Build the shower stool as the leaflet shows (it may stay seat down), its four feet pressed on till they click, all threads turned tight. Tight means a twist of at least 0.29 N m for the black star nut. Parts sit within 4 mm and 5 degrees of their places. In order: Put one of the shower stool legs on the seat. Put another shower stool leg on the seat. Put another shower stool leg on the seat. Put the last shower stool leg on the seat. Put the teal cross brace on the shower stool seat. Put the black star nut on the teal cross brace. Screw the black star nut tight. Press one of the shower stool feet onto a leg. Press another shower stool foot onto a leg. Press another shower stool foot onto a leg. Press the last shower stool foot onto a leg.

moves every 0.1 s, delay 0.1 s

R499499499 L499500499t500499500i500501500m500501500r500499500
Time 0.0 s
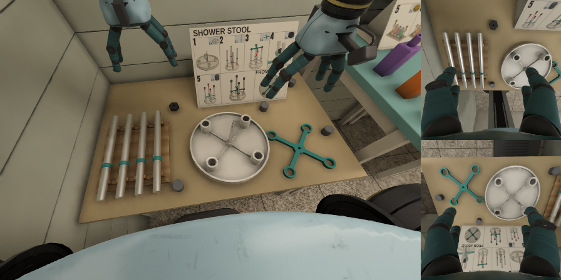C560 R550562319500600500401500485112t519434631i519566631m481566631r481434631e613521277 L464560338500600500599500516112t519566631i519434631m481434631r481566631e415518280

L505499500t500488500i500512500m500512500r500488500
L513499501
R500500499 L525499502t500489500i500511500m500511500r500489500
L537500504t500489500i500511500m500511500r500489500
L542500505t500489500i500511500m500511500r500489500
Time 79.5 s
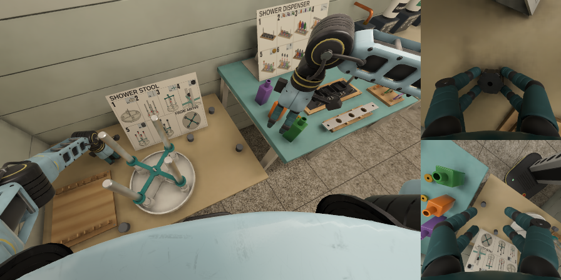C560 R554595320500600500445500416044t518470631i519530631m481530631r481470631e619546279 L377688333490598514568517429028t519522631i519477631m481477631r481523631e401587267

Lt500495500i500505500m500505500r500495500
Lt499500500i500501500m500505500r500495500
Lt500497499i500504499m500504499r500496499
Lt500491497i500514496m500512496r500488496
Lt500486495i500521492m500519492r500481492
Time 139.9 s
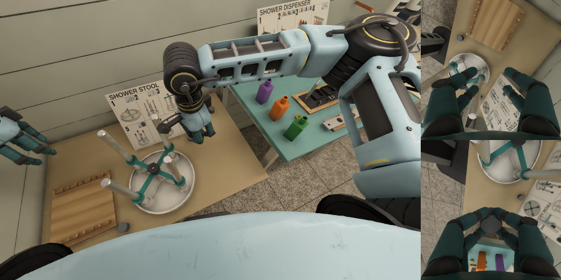C560 R490597307504600504436500577003t520491629i519510629m481514630r481487630e562539313 L390595295500600501424500566044t519530631i519470631m481470631r481531631e376549220

R461470456497503503500t498514493i501476486m501470482r501530482
R466480461497503503500
R478494474
R490506486
R498509495
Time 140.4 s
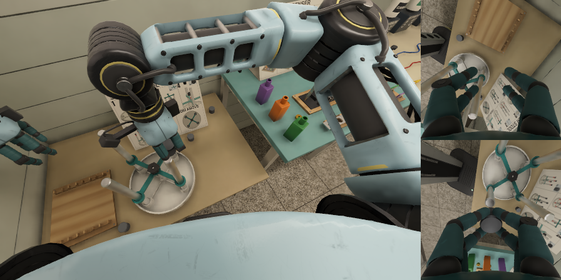C560 R475587292501600501439500579003t519491629i519510629m481514630r481487630e549536311 L390595295500600501424500566044t519530631i519470631m481470631r481531631e376549220

hold
R501501499500500501500
hold
Rt499513494i501476486m501470482r501530482
R501500499i501476486m501470482r501530482
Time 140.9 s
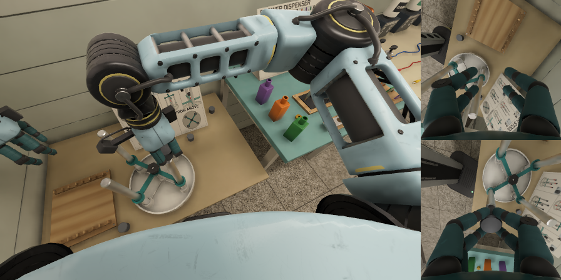C560 R474589291500600500439500579003t519491629i519510629m481514630r481487630e548537311 L390595295500600501424500566044t519530631i519470631m481470631r481531631e376549220

R500503498502500498500i501476486m501470482r501530482
R499506497504500496500i501476486m501470482r501530482
R497509496506500495500i501476486m501470482r501530482
R497510496506500495500i501476486m501470482r501530482 L501499499
R498511496505500496500i502476486m501470482r501530482
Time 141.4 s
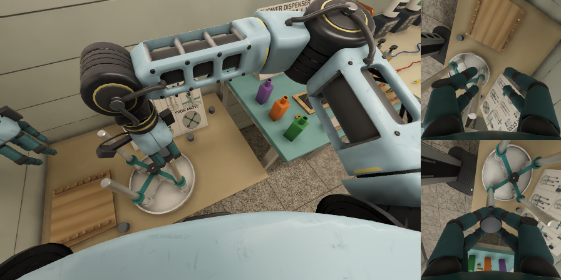C560 R473591291505600505439499579003t519491629i519510629m481514630r481487630e543536310 L390595295500600501424500566044t519530631i519470631m481470631r481531631e376549220

R500511497i502476486m502470482r502530482
R501510499i502476486m502470482r502530482
R502511499i502476486m502470482r502530482
R502512499t498513494i502476486m502470482r502530482
R501513499i502476486m502470482r502530482
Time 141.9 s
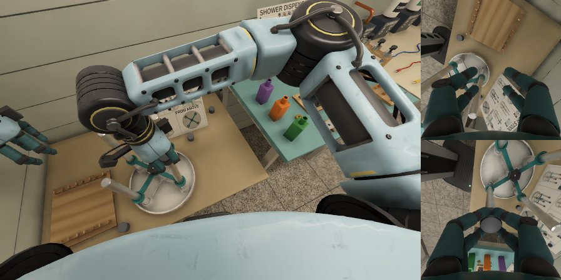C560 R473597290508599508439498579003t519491629i519510629m481514630r481487630e542537310 L390595295500600501424500566044t519530631i519470631m481470631r481531631e376549220

R501512499i502476487m502470482r502530482
R501511499i502476487m502470482r502530482
R501509499i502476487m502470482r502530482
R501510499i502476487m502470482r502530482
R501510499i502476487m502470482r502530482
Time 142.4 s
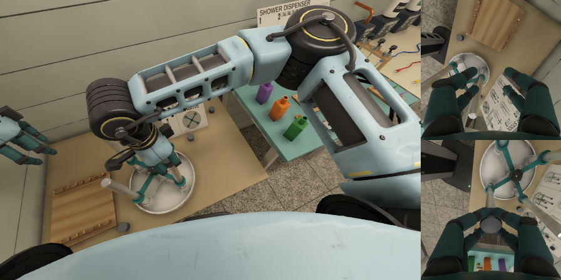C560 R473600290508599508439498579003t519491629i519510629m481513630r481487630e541539310 L390595295500600501424500566044t519530631i519470631m481470631r481531631e375549220

Rt499516492i500475485m500471484r500528484
R501506499
R501503500
R501501500
R501499499
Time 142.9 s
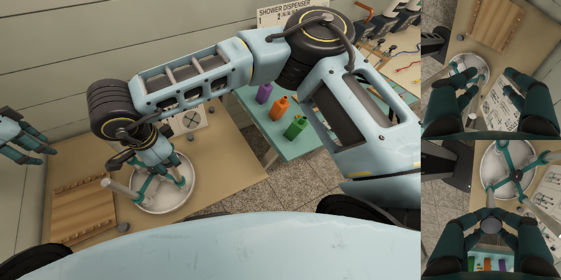C560 R473600290508599508439498579002t519492628i519510629m481514630r481487630e541539310 L390595295500600501424500566044t519530631i519470631m481470631r481531631e375549220

R501498499
hold
R501499499
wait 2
Rt500508496i500486493m500484493r500515493
Rt500499500i500499500m500499500r500499500
Rt500498500i500502500m500502500r500498500
R501499499t499496500i500504500m500504500r500496500
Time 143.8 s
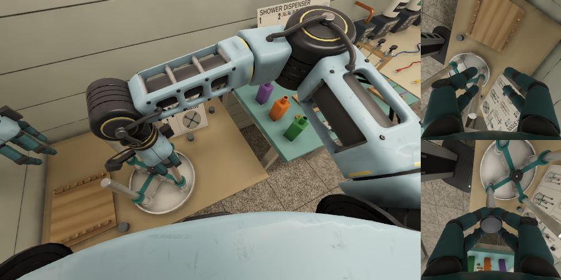C560 R473600290508599508439498579006t520490629i519512629m481515631r481485630e541539310 L390595295500600501424500566044t519530631i519470631m481470631r481531631e376549220

Rt499488501i500511501m500511500r500490501
Rt499482502i500517501m500515500r500485501
Rt499484502i500517501m500513500
Rt500493501i500509501m500505500r500495500
Ri500502500
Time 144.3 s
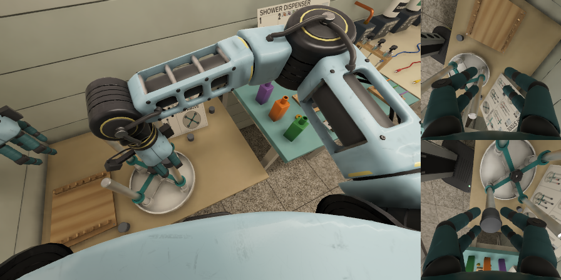C560 R473600290508599508439498579040t518472631i519528631m481530631r481471631e541539310 L390595295500600501424500566044t519530631i519470631m481470631r481531631e376549220

Ri500499500m500498500
Ri500499500
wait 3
R501499499
hold
R501493499
R501483499
R502467499
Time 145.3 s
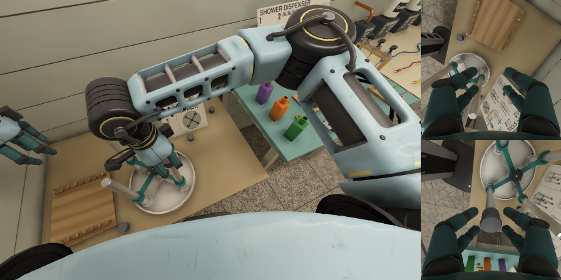C560 R473599290508599508439498579040t519472631i519528631m481528631r481471631e541538310 L390595295500600501424500566044t519530631i519470631m481470631r481531631e376549220

R502449499499500501500
R502439499497500503500
R502439500495500504500
R502449500494500505500
R502462500495500504500
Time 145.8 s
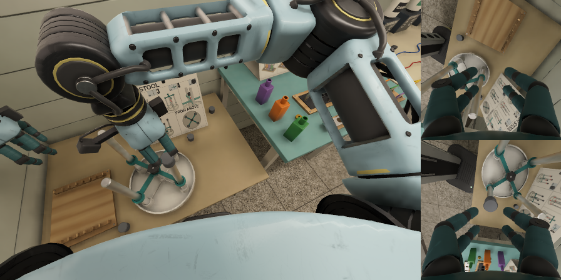C560 R473577290504600505439499579040t519472631i519528631m481528631r481471631e545530309 L390595295500600501424500566044t519530631i519470631m481470631r481531631e376549220

R501476500496500503500
R501487500498500502500
R501495499
hold
hold
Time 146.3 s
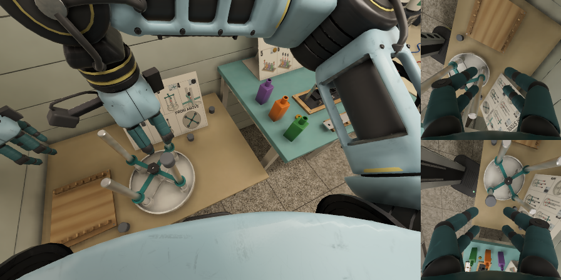C560 R473568290500600500439500579040t519472631i519528631m481528631r481471631e546528308 L390595295500600501424500566044t519530631i519470631m481470631r481531631e376549220

hold
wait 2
B501499506
B502498516
B503497528
B504496539
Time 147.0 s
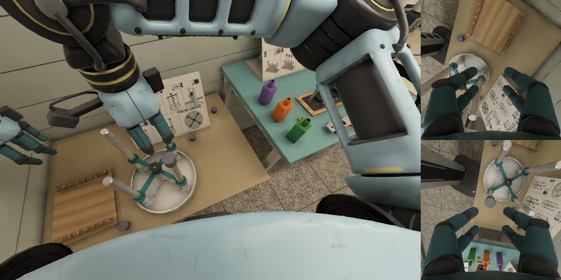C560 R473568290500600500439500579040t519472631i519528631m481528631r481471631e546528308 L390595295500600501424500566044t519530631i519470631m481470631r481531631e376549220

B506494549
B507493558
B508493565
B508492571
B509492576
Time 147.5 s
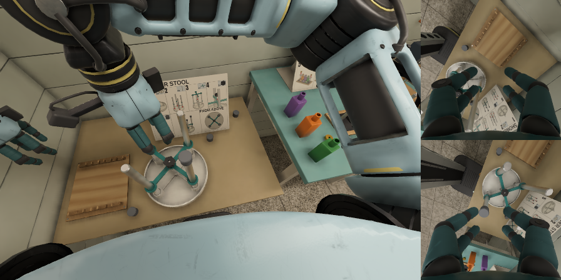C560 R473568290500600500439500579040t519472631i519528631m481528631r481471631e546528308 L390595295500600501424500566044t519530631i519470631m481470631r481531631e376549220

B509491579
B510491580
B509491579
B509492576
B509492572
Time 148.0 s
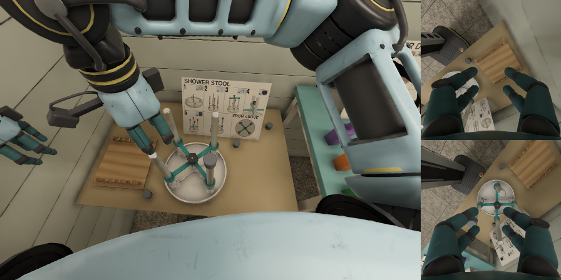C560 R473568290500600500439500579040t519472631i519528631m481528631r481471631e546528308 L390595295500600501424500566044t519530631i519470631m481470631r481531631e376549220

B508493566
B507494559
B506494549
B504495539
B503497529
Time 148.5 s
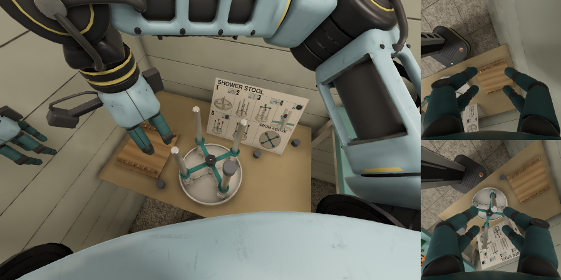C560 R473568290500600500439500579040t519472631i519528631m481528631r481471631e546528308 L390595295500600501424500566044t519530631i519470631m481470631r481531631e376549220

B502498518
hold
hold
hold
hold
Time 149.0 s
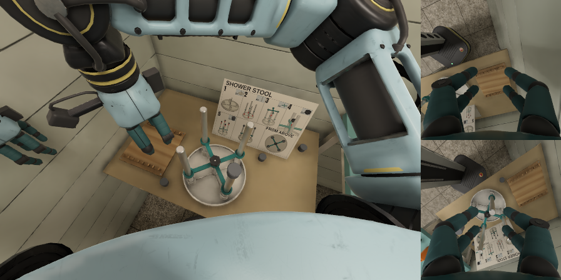C560 R473568290500600500439500579040t519472631i519528631m481528631r481471631e546528308 L390595295500600501424500566044t519530631i519470631m481470631r481531631e376549220

hold
R509503507500501500500
R517507516500502500500
R530514529500503500500
R540518539500505500500
R548522547500506500500
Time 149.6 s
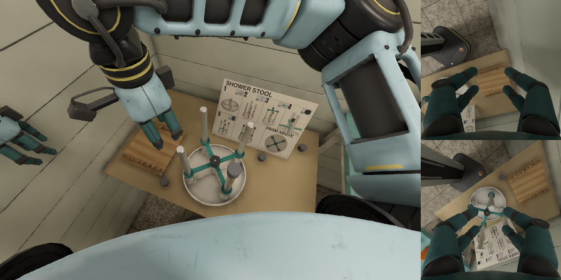C560 R480571297500600500441500580040t519472631i519528631m481528631r481471631e556532311 L390595295500600501424500566044t519530631i519470631m481470631r481531631e376549220

R551524551500506500500
R553525552500506499500
R553525553501506499500
R554526552501507499500
R555528552501508499500
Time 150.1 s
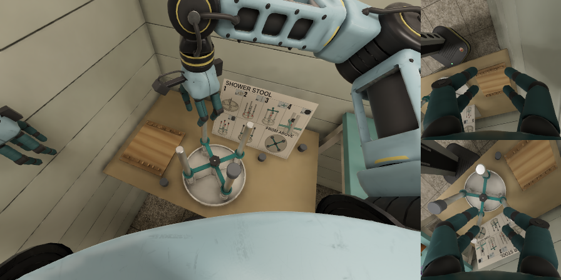C560 R501582319499600500448500586040t519472631i519528631m481528631r481471631e579541311 L390595295500600501424500566044t519530631i519470631m481470631r481531631e375549220

R556529550501508499500
R557531547501508499500e535514487
R557534544501510500500e532513486
R558537539501511500500e530514485
R559543530501512499500e530516483
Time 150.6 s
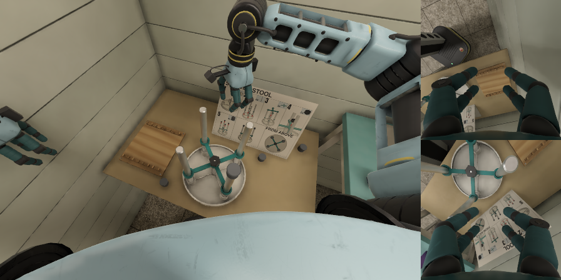C560 R525596341499600500460500592040t519472631i519528631m481528631r481471631e594548305 L390595295500600501424500566044t519530631i519470631m481470631r481531631e375549220

R558548521501513499500e529516481
R555555508501513499500
R550560498501511500500
R545563487500509499500
R540565480500506500500
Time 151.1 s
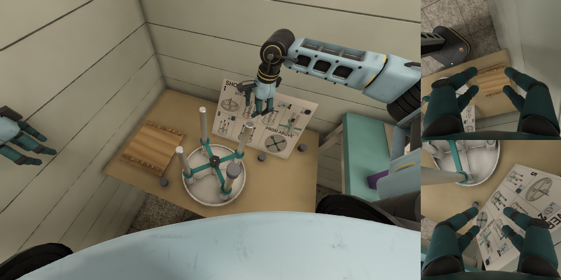C560 R548619347500600500477500597040t519472631i519528631m481528631r481471631e607556295 L390594295500600501424500566044t519530631i519470631m481470631r481531631e375548220

R535565474500505500500
R532566471501503500500
R529566469501503500500
R527564470
R523559475500502500500
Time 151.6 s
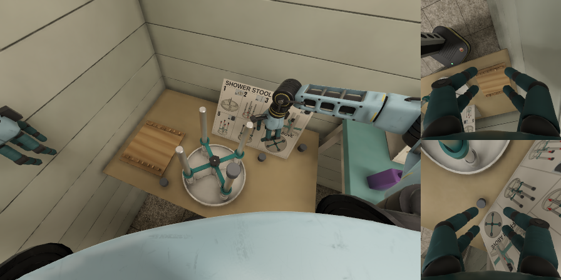C560 R563649336500600500484500599040t519472631i519528631m481528631r481471631e614564286 L390594295500600501424500566044t519530631i519470631m481470631r481531631e375549220

R518551481
R510539489
R505528494
R501515498
hold
